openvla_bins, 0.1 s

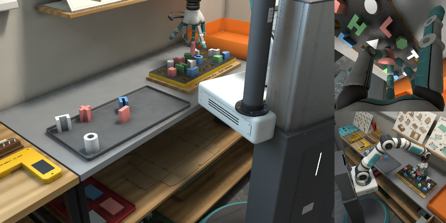R 115 -319 1600, 2 88 47, 73 -33 60, 25, tips 0 -20 146, 105 -34 136, 12 17 147, -12 17 146, -104 -34 137. Base. Camera 1410, -2 -88 -48

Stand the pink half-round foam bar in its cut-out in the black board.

137 120 145 129 148 139 37 128 128 128 128 128 128 128 128 128 128 128 128 128 128 128 128 128 128
